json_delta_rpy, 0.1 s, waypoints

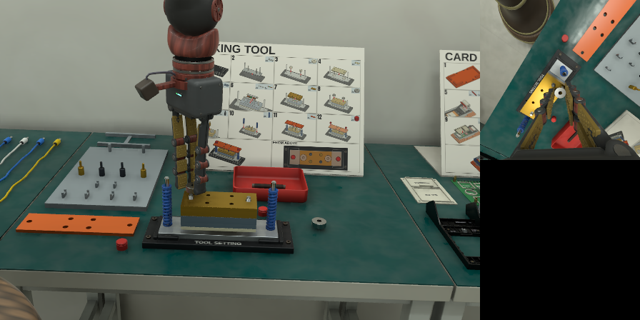R 592 -92 900, 1 0 -100, 62 79 0, 23. Camera -103 -321 1246, 90 20 -39, 23 -97 4

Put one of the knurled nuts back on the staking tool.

{"arm": {"position": {"x": 0.7, "y": -0.8, "z": 12.3}, "rotation": {"roll": 0.4, "pitch": 0.2, "yaw": 0.0}, "grip": 0.12}}
